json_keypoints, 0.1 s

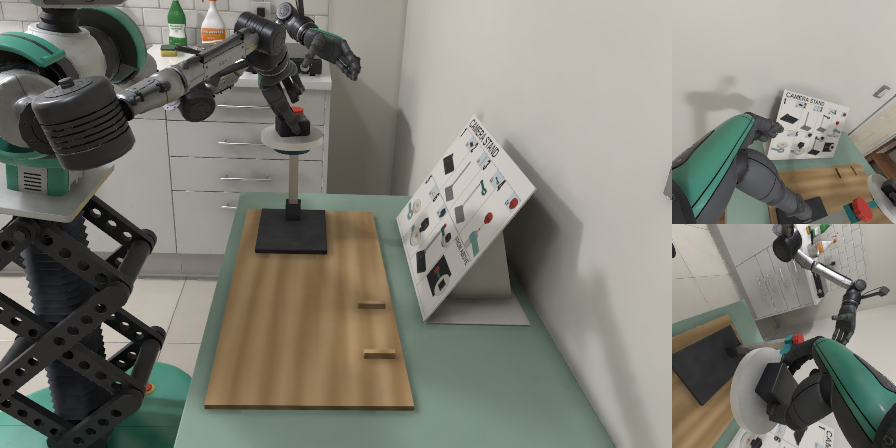R 474 -61 290, 45 14 -89, -27 96 1, 42, tips 15 17 124, 24 74 125, 6 75 125, -10 40 65, -21 39 58. L 555 264 330, -2 -89 -46, -100 0 5, 96, tips 15 12 123, 21 -106 124, 4 -106 125, -13 -107 122, -28 -104 102. Base. Camera 508 -1166 622, 5 90 -44, 100 -3 5
{"right": {"points": [420.6, -77.8, 395.9, 482.2, -91.4, 289.2, 465.7, -31.5, 290.2], "thumb": [15.1, 17.4, 124.2], "index": [23.7, 74.4, 125.2], "middle": [6.1, 74.7, 125.0], "ring": [-9.6, 40.2, 64.6], "little": [-21.0, 39.1, 58.1]}, "left": {"points": [557.8, 370.3, 385.3, 497.1, 263.7, 333.2, 613.0, 263.4, 327.8], "thumb": [15.1, 12.0, 123.1], "index": [21.1, -105.6, 124.2], "middle": [4.0, -106.2, 125.3], "ring": [-12.6, -106.9, 121.5], "little": [-28.1, -104.4, 102.2]}, "base": [0.0, 0.0, 0.000]}

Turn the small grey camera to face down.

{"right": {"points": [420.4, -77.0, 395.7, 480.0, -83.6, 289.1, 467.7, -38.1, 289.8], "thumb": [16.0, 28.3, 122.3], "index": [23.2, 68.4, 124.3], "middle": [6.1, 69.2, 123.5], "ring": [-9.6, 40.2, 61.7], "little": [-20.3, 39.0, 55.7]}, "left": {"points": [557.9, 370.4, 385.3, 497.2, 263.8, 333.2, 613.0, 263.6, 327.8]}, "base": [0.0, -0.1, 0.000]}
